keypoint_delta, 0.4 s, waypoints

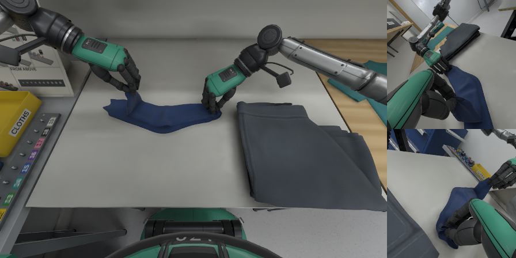R 66 393 304, -12 99 -4, -93 -12 -34, 0, tips 15 40 125, 21 53 126, 4 53 126, -13 47 122, -28 48 109. L -174 308 298, 16 99 -2, -98 17 8, 0, tips 13 -45 121, 17 -58 125, 4 -53 124, -12 -50 122, -28 -53 109. Base. Head 0 48. Camera 1210, 0 86 51, 100 0 0

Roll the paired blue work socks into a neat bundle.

R500503500506500502497499499t505540477i497476488m501488494l500500500 L547520491505500500505499502t506472484i503521491m501509496r500499500l500501500 B500500500 E500500
